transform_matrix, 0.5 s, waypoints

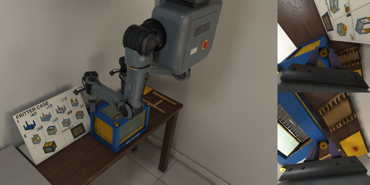R 410 -102 217, 0 0 -100, 91 -41 0, 34. L 410 179 216, -1 0 -100, 82 -57 0, 34. Base. Camera -546 985 1195, 50 -65 -57, -76 -65 7
right matrix: 0.414 0.910 -0.003 0.410 0.910 -0.414 -0.004 -0.102 -0.005 -0.001 -1.000 0.217; gripper: 0.034
left matrix: 0.566 0.824 -0.005 0.410 0.824 -0.566 -0.002 0.179 -0.004 -0.003 -1.000 0.216; gripper: 0.034
base: 0.000 0.000 0.000

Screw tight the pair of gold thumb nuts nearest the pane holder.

right matrix: -0.610 0.792 -0.001 0.410 0.792 0.610 0.000 -0.102 0.001 0.000 -1.000 0.217
left matrix: -0.471 0.882 -0.003 0.410 0.882 0.471 -0.002 0.178 -0.001 -0.004 -1.000 0.216
